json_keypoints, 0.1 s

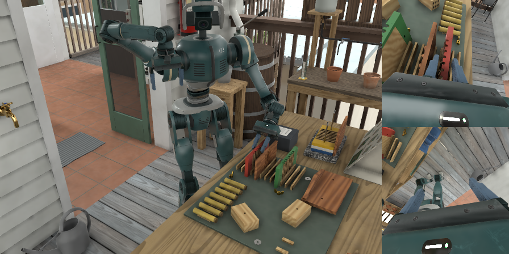R 351 -300 400, 0 0 -100, 0 -100 0, 110. L 535 47 104, 42 -67 -61, -85 -53 0, 32. Base. Camera 1640 -691 920, -82 31 -47, 37 93 -3
{"right": {"points": [350.6, -299.7, 520.1, 350.7, -234.6, 400.2, 350.7, -364.6, 400.1]}, "left": {"points": [484.6, 127.4, 177.8, 513.0, 33.4, 104.0, 556.8, 61.0, 104.0]}, "base": [0.0, 0.0, 0.000]}

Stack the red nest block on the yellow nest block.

{"right": {"points": [350.5, -299.7, 519.9, 350.5, -234.6, 400.0, 350.5, -364.6, 399.9]}, "left": {"points": [484.7, 127.2, 177.8, 526.1, 41.5, 104.0, 543.9, 52.7, 104.0]}}
